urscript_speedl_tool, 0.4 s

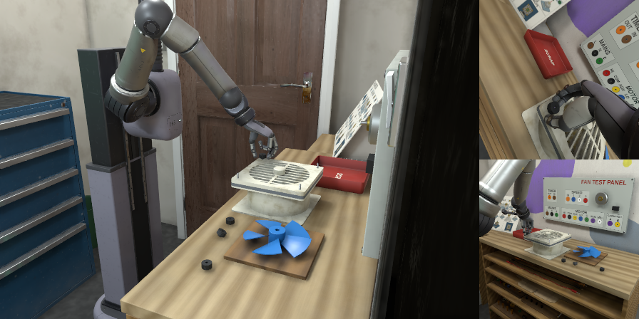R 70 354 1067, -1 100 1, 100 1 -8, 27, tips 13 20 104, 20 59 105, 5 59 105, -8 34 55. Base. Camera 463, 0 33 94, 100 0 0

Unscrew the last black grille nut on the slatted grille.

speedl(in_tool([0.000, 0.001, 0.000, -0.01, 0.01, 2.03]), a=5)
rq_move(170)
set_thumb([0.000, 0.000, 0.000])
set_index([0.000, 0.000, 0.000])
set_middle([0.000, 0.000, 0.000])
set_ring([0.000, 0.000, 0.000])
set_base([0.000, 0.000, 0.000])
